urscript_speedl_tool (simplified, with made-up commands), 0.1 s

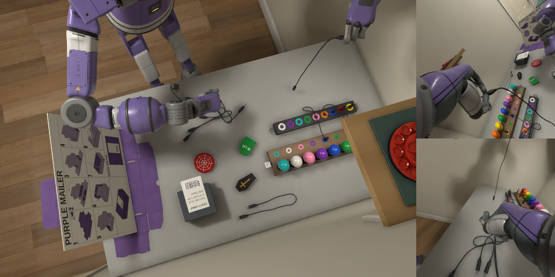R 11 1070 409, 1 91 41, 99 -7 15, 0, tips 40 80 91, 20 42 64, 5 40 64, -9 37 59. L 391 756 463, 11 94 -33, 38 27 88, 0, tips 18 -36 107, 19 -56 108, 7 -45 63, -10 -43 56. Base. Camera 1181, 1 97 23, 100 -1 0

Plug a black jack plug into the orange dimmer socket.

right: speedl(in_tool([0.000, 0.000, 0.000, 0.00, 0.00, 0.00]), a=5)
right: rq_move(255)
right: set_thumb([0.000, 0.000, 0.000])
right: set_index([0.000, 0.000, 0.000])
right: set_middle([0.000, 0.000, 0.000])
right: set_ring([0.000, 0.000, 0.000])
left: speedl(in_tool([0.000, 0.000, 0.000, 0.00, 0.00, 0.00]), a=5)
left: rq_move(254)
left: set_thumb([0.000, 0.000, 0.000])
left: set_index([0.000, 0.000, 0.000])
left: set_middle([0.000, 0.000, 0.000])
left: set_ring([0.000, 0.000, 0.000])
set_base([0.000, 0.000, 0.00])
